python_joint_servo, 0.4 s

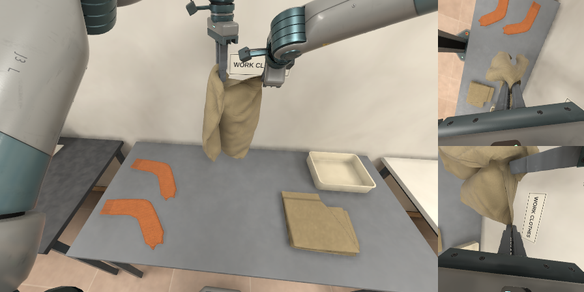R joints 132 21 -126 109 -113 57 -172, 737 -93 1408, 77 0 -64, 64 -1 77, 3. L joints 121 4 -124 52 133 -88 155, 737 58 1401, 0 0 -100, 88 47 0, 6. Torso joints 930. Base. Head 6 45. Camera 139 7 1658, 70 7 -71, 10 -100 0
right.servo_j([2.312, 0.364, -2.204, 1.906, -1.973, 0.993, -2.995])
right.gripper.move(0.003)
left.servo_j([2.117, 0.076, -2.168, 0.911, 2.323, -1.528, 2.709])
left.gripper.move(0.006)
torso.move(0.930)
base.move(0.000, 0.000, 0.000)
head.move(0.099, 0.780)

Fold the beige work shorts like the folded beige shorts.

right.servo_j([2.314, 0.379, -2.166, 1.872, -1.887, 1.005, -2.929])
right.gripper.move(0.005)
left.servo_j([2.088, 0.087, -2.191, 0.983, 2.311, -1.449, 2.740])
left.gripper.move(0.019)
